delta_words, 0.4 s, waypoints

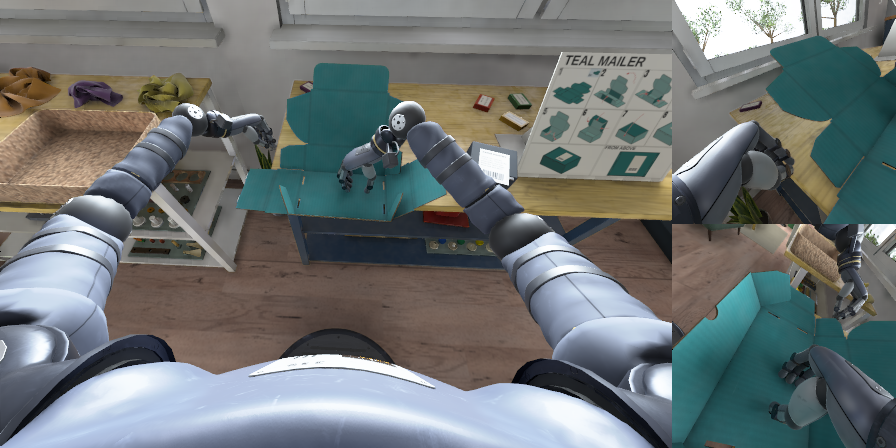R 59 519 436, 8 99 -11, -96 11 25, 36, tips 15 21 124, 21 73 125, 4 72 125, -13 73 121, -27 75 109. L -199 505 595, 46 89 -1, -46 23 -86, 0, tips 14 -42 124, 21 -51 126, 4 -49 125, -13 -51 122, -28 -53 109. Base. Head 3 59. Camera 1288, 0 85 52, 100 0 0

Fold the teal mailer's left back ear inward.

R right 1 down 19 near 1 tipnear 2 tipright 2 open 15t500500500i501508501m498522505r500500500l500500500 L right 35 down 10 near 3 tipnear 8 tipright 2t501497499i500504499m500501500r500500500l500499500 B500500500
